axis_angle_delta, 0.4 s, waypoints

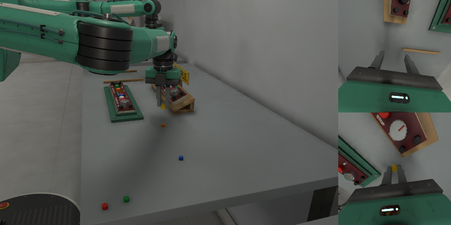R 606 -156 852, 0 1 -100, 88 -47 0, 17. L 677 310 944, 0 0 -100, -100 7 0, 60. Base. Camera 374 -1029 1179, 26 89 -37, 96 -28 0

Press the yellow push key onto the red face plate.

right position: -6.7 5.9 2.7; rotation: -0.03 0.04 1.00 8.5; gripper: 0.8
left position: 0.0 0.0 0.0; rotation: 0.88 -0.48 0.03 0.1
